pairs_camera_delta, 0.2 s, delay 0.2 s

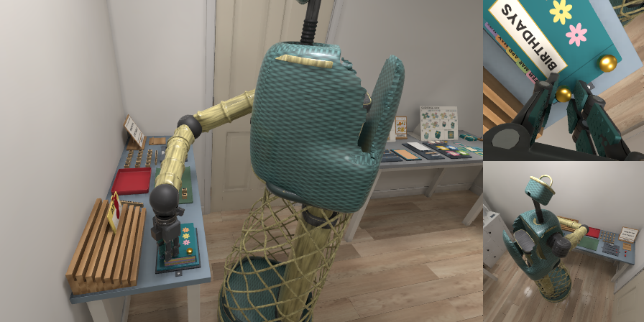R -252 312 864, -9 86 50, 75 39 -54, 24. Base. Camera 1596, 8 -86 -50

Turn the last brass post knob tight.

position x=+0 y=+0 z=+0 rotation rx=+4.2 ry=-43.3 rz=-25.3 | base forward=+0 left=+0 turn_left=+0.0
